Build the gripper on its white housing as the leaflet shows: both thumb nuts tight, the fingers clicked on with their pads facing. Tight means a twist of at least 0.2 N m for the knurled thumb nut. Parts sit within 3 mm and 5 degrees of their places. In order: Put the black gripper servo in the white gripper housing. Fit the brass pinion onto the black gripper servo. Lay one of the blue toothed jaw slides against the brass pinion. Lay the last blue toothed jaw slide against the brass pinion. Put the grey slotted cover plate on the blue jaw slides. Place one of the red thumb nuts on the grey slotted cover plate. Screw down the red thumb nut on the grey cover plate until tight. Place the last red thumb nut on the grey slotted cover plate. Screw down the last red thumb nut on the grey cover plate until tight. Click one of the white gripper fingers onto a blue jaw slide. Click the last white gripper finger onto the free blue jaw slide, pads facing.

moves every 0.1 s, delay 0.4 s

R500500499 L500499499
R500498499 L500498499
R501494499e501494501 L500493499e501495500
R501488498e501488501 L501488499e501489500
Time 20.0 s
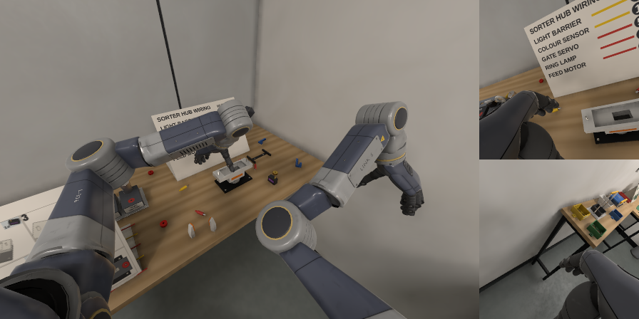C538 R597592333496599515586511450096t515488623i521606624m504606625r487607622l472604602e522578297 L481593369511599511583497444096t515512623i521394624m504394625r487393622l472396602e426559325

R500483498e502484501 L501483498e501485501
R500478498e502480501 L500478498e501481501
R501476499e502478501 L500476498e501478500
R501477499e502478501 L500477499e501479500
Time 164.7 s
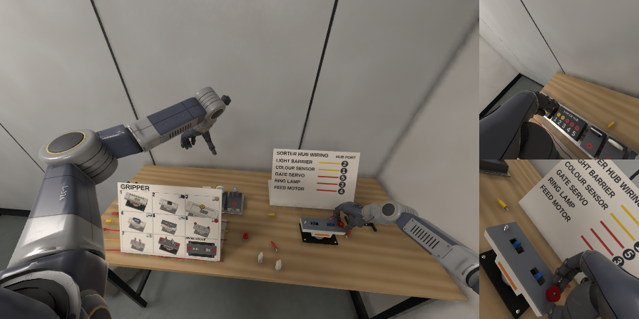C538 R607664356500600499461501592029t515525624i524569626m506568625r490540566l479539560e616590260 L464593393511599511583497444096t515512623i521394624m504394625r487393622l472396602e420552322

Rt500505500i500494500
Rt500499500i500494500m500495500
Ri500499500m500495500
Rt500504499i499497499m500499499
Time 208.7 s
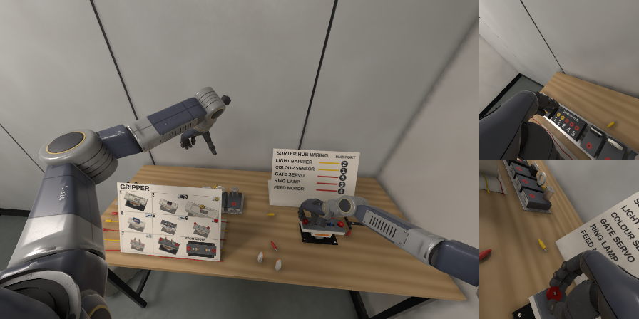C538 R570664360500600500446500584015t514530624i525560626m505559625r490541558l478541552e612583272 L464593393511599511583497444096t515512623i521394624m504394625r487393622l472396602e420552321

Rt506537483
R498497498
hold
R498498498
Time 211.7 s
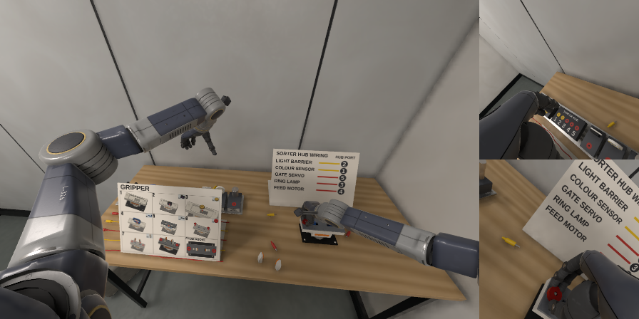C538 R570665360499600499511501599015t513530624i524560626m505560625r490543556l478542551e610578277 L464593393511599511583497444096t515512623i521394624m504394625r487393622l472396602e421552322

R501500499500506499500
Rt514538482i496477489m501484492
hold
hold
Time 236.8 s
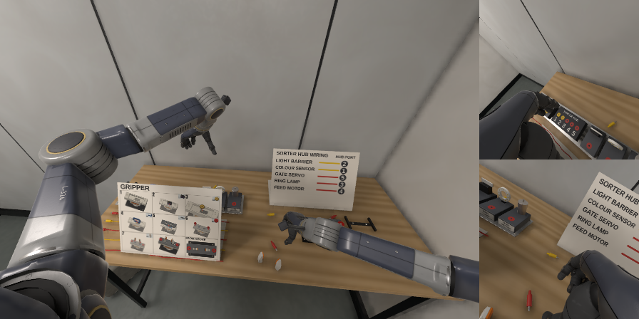C538 R538658338475597501502499600030t515515624i515577625m506543575r490540566l479539560e613585269 L464593393511599511583497444096t515512623i521394624m504394625r487393622l472396602e421552322

R495509495t500502500i500498500r500500501l500501500
R499503498t500509498i500492498r500500499l500500499
R500500499t501519495i502484495m500500497r500500497l500500498
Rt499499501i499502501m500501501r500500501l500500501
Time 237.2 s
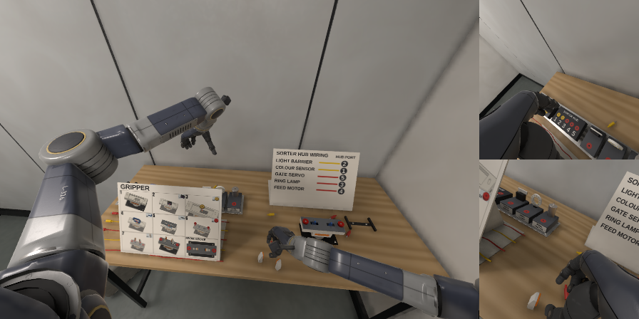C538 R527666331467594498494500600021t515521624i516570625m506543574r490540566l479539560e611595267 L464593394511599511583497444096t515512623i521394624m504394625r487393622l472396602e421552322

Rt500494502i499508502r500500501l500500501
hold
hold
R501499500
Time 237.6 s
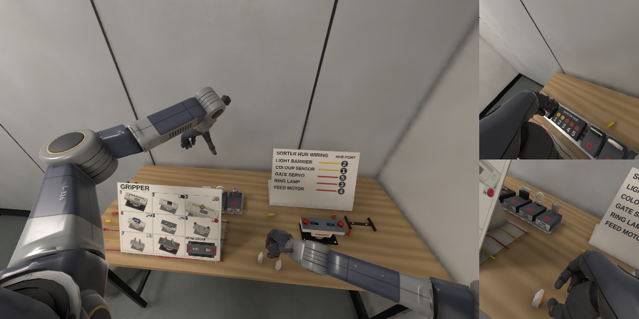C538 R527667330467594498493500600000t516535622i517557622m506543572r490540564l479539558e611595267 L464593393511599511583497444096t515512623i521394624m504394625r487393622l472396602e421552322

Rt500499500
hold
hold
hold
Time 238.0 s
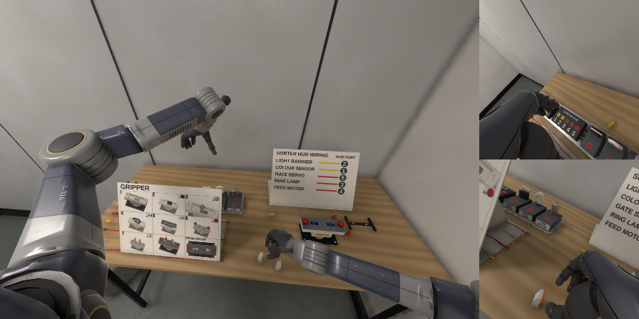C538 R527667331467594498493500600017t515525625i515569625m506544575r490540566l479539560e611595267 L464593393511599511583497444096t515512623i521394624m504394625r487393622l472396602e421552322

R494504498501499500500
R489509498501498500500
R489513498500498500500
R491515498500498500500
R493516498e492509503
R495516498e492510501
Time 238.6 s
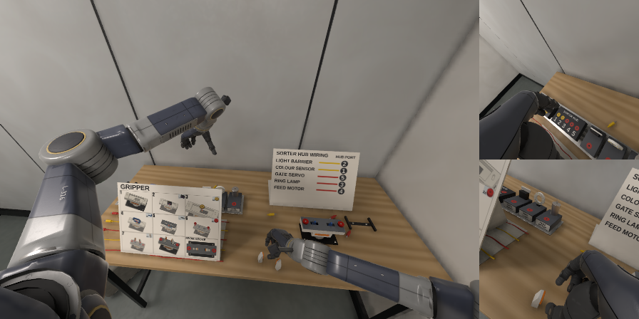C538 R525668331467594498492500600017t515524625i515569625m506544575r490540566l479539560e609597267 L464593393511599511583497444096t515512623i521394624m504394625r487393622l472396602e421552322

R496515498e493510500
R497512499
R499507499
hold
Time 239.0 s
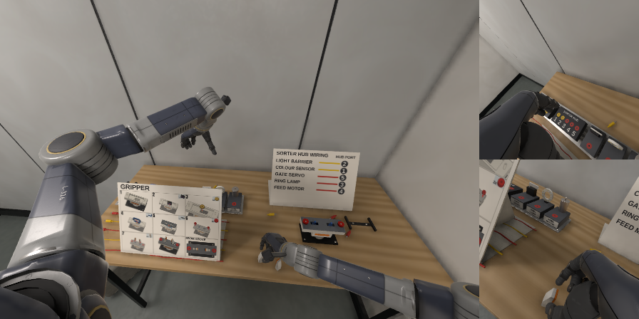C538 R522675330467594497490500600017t515524625i515569625m506544575r490540566l479539560e606602268 L464593393511599511583497444096t515512623i521394624m504394625r487393622l472396602e421552322

hold
Rt500505500i500497500
Rt500512500i501489500
hold
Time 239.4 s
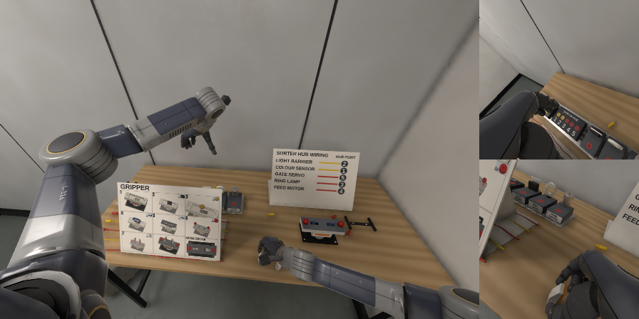C538 R521680330467594497490500600017t515524625i515569625m506544575r490540566l479539560e604604267 L464593393511599511583497444096t515512623i521394624m504394625r487393622l472396602e421552322

Rt500504499i500497499m500500499
Rt501510497i501491497m500500497r500500498l500500498
Rt501517494i502484494r500500497l501500497
Rt502519493i503482493m500500497
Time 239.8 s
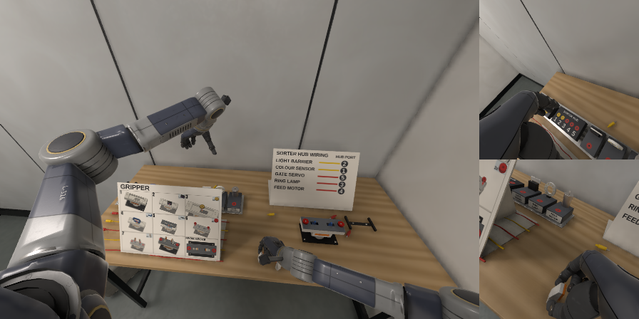C538 R521680330467594497490500600005t515533625i516562626m506544575r490540566l479539560e604604267 L464593393511599511583497444096t515512623i521394624m504394625r487393622l472396602e421552322

Rt502519493m500500497r500500497l501501497
Ri503483493m500500497r500500497
Rm500500497l500500498
Rm500500497r500500497l500500498
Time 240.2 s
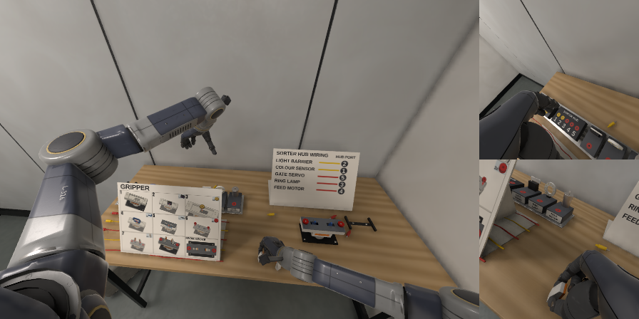C538 R521680330467594497490500600003t515535624i516560625m506544572r490540563l479539557e604605267 L464593393511599511583497444096t515512623i521394624m504394625r487393622l472396602e421552322

R500497499
R500488499m500500497r500501497l500501498
R503478501
R512469505500502500500m500500497l500501498
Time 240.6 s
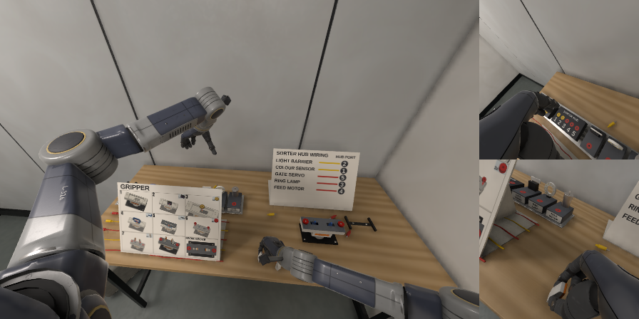C538 R521680330467594497490500600003t515535624i516560625m506544568r490540560l479540554e604605267 L464593393511599511583497444096t515512623i521394624m504394625r487393622l472396602e421552322

R522464508500503500500m500500497r500501498e517466505
R532466512500503500500
R539471517500504500500
R543475519500504500500r499502499l500501499
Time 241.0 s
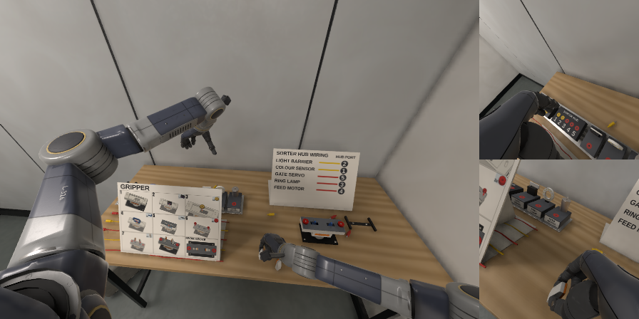C538 R523671331467594498492500600003t515535624i516560625m506545565r490541558l478541552e608599268 L464593393511599511583497444096t515512623i521394624m504394625r487393622l472396602e421552322

R546479519500505499500
R547483520500505499500e508458500
R546485520500505500500e504455503
R547486520500505500500
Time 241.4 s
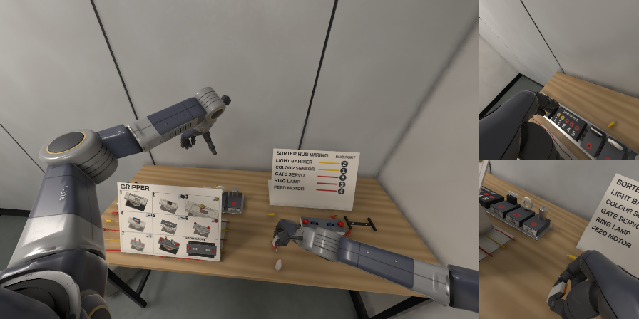C538 R539658339467594500497500600002t515535624i516560625m506544563r490542556l478541551e616581267 L464593393511599511583497444096t515512623i521394624m504394625r487393622l472396602e421552322

R548488520500505500500e496465506
R547490522500506499500e502492496
R545494520500506499500e508517488
R539502515500504500500e506523489
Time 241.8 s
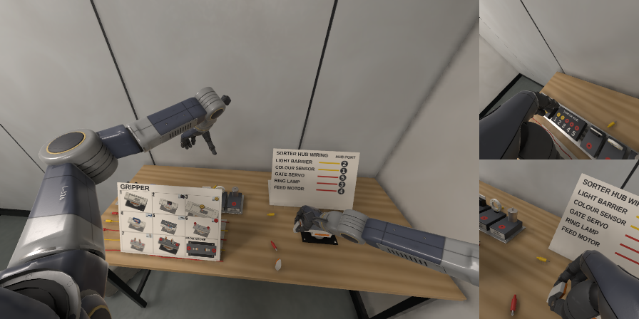C538 R561651348467594502505500600002t515535624i516560625m506544563r490543555l478542550e618563268 L464593393511599511583497444096t515512623i521394624m504394625r487393622l472396602e421552322

R531508512500503500500e502524495
R519513507e499521500
R507515503
R501509501
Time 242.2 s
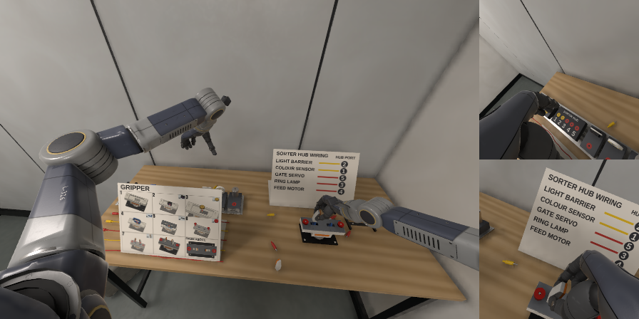C538 R580650357468595504513500599002t515535624i516560625m506544563r490543555l478542550e620565264 L464594393511599511583497444096t515512623i521394624m504394625r487393622l472396602e420553322

hold
hold
hold
hold
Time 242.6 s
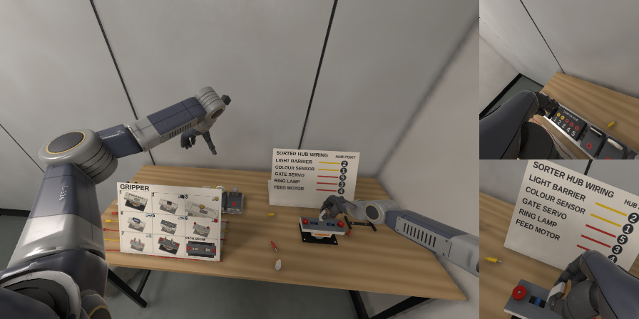C538 R586654360468595504514500599002t515535624i516560625m506544563r490543555l478542550e620572263 L464593393511599511583497444096t515512623i521394624m504394625r487393622l472396602e420552321

hold
R498499499
hold
hold
hold
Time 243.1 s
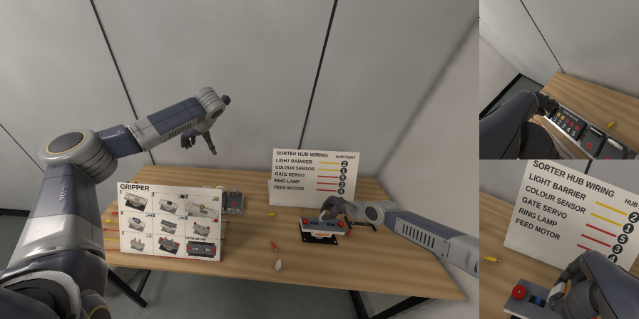C538 R586654360468595505514500599002t515535624i516560625m506544563r490543555l478542550e620572264 L464593393511599511583497444096t515512623i521394624m504394625r487393622l472396602e420552322

R496500497
R492500496501500500500
R490500497
R491500498500499500500
R492502497
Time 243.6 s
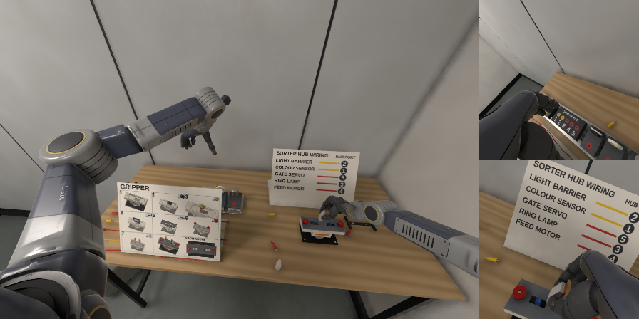C538 R586654360468595505514500599002t515535624i516560625m506544563r490543555l478542550e620571264 L464593393511599511583497444096t515512623i521394624m504394625r487393622l472396602e420552322

R493503497
R496505498501500500500
R498507499
R499508498
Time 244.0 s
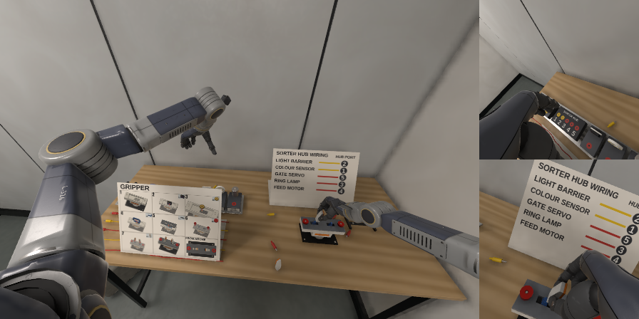C538 R582655359468595505513499599002t515535624i516560625m506544563r490543555l478542550e619570265 L464593393511599511583497444096t515512623i521394624m504394625r487393622l472396602e420552322

R499507498
Re498504503
R499501499
hold
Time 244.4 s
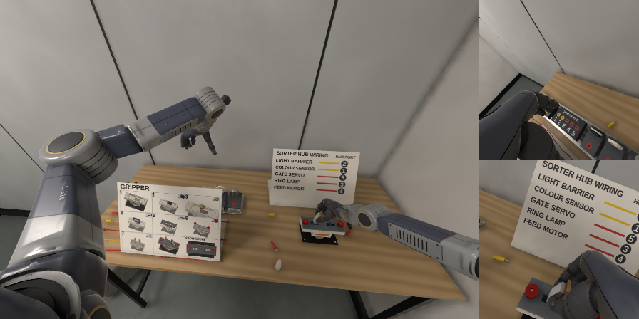C538 R580658358468595506513499599002t515535624i516560625m506544563r490543555l478542550e619572266 L464593393511599511583497444096t515512623i521394624m504394625r487393622l472396602e420552322

hold
R499498498
R499495498
hold
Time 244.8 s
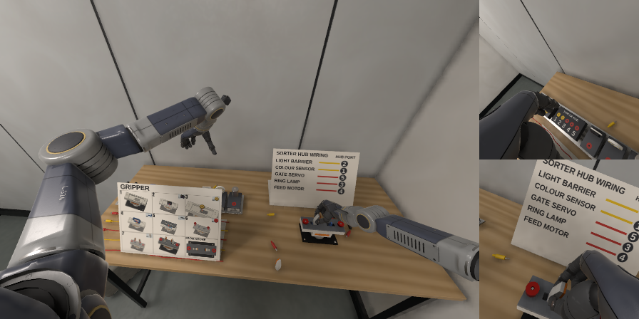C538 R580659359468595506513499599002t515535624i516560625m506544563r490543555l478542550e618572266 L464593393511599511583497444096t515512623i521394624m504394625r487393622l472396602e421552322

R499496499
hold
hold
Rt502514496i502486496
